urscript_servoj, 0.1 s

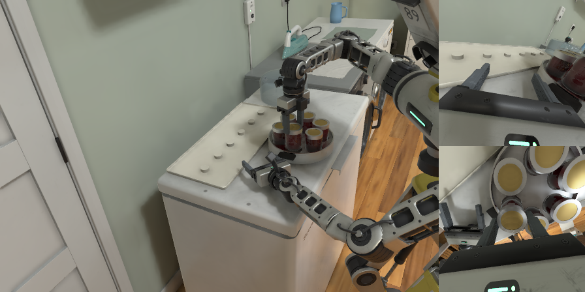R joints 111 79 -107 123 -85 91 96, 344 -325 976, 0 0 -100, -79 -61 0, 59. L joints 48 -3 -78 65 -20 3 -114, 477 -261 897, 36 -93 -9, -93 -37 0, 90. Torso joints 402. Base. Camera 566 759 1619, 3 -84 -54, -99 3 -10
servoj([1.9336, 1.3778, -1.8598, 2.1533, -1.4754, 1.5893, 1.6788]) # right
rq_move(118) # right
servoj([0.8365, -0.0544, -1.3601, 1.1398, -0.3470, 0.0438, -1.9912]) # left
rq_move(46) # left
set_torso([0.402])
set_base([0.000, 0.000, 0.0000])

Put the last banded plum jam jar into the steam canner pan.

servoj([1.9310, 1.3779, -1.8604, 2.1534, -1.4771, 1.5870, 1.6809]) # right
rq_move(141) # right
set_base([0.000, 0.000, 0.0001])
